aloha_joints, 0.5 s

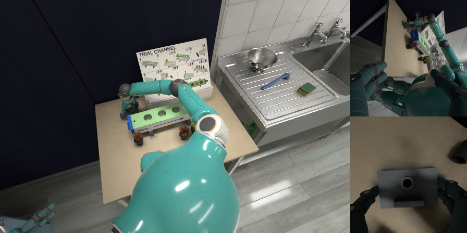R joints 76 46 -69 68 -105 71 -56, 611 -221 19, 20 2 -98, 10 -100 0, 104, tips 0 -62 145, 12 59 146, -12 59 147. L joints -37 102 24 103 -8 66 -131, 328 340 218, 15 -91 -39, -35 -42 84, 83, tips 0 51 146, 12 -49 147, -12 -49 147. Torso joints 480. Base. Camera -97 101 933, 40 -43 -81, -76 -65 -2
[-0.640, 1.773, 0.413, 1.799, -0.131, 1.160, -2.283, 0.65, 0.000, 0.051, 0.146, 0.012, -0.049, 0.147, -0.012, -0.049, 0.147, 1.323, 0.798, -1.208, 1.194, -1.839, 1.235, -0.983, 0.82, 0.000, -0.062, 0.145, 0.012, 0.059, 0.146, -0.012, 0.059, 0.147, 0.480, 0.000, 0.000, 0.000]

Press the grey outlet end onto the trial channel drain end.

[-0.640, 1.771, 0.415, 1.799, -0.133, 1.160, -2.282, 0.66, 0.000, 0.051, 0.146, 0.012, -0.050, 0.147, -0.012, -0.050, 0.146, 1.336, 0.810, -1.202, 1.211, -1.830, 1.252, -0.978, 0.68, 0.000, -0.009, 0.138, 0.012, 0.017, 0.143, -0.012, 0.018, 0.143, 0.480, 0.000, 0.000, -0.001]
